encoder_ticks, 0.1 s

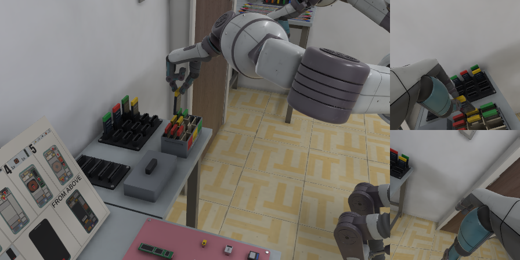R joints 140 36 -81 129 73 -98 91, 601 -5 240, 0 0 -100, 100 0 0, 119, tips 21 -14 152, 30 130 154, 6 130 155. L joints 2 111 39 122 61 -68 79, 719 412 202, 15 5 -99, -90 -40 -16, 0, tips 21 -45 153, 24 -70 155, 9 -55 79. Torso joints 285. Base. Camera 84 1313 738, 45 -72 -53, -83 -55 4
3638,2460,1127,3521,2873,935,3080,119,21,-14,152,30,130,154,6,130,155,2066,3311,2487,3433,2737,1271,2952,0,21,-45,153,24,-70,155,9,-55,79,285,0,0,2048

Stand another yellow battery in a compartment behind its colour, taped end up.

3637,2460,1126,3520,2872,935,3079,119,21,-14,152,30,130,154,6,130,155,2084,3284,2477,3481,2723,1243,2967,0,22,-51,150,25,-63,153,9,-55,79,285,0,0,2048
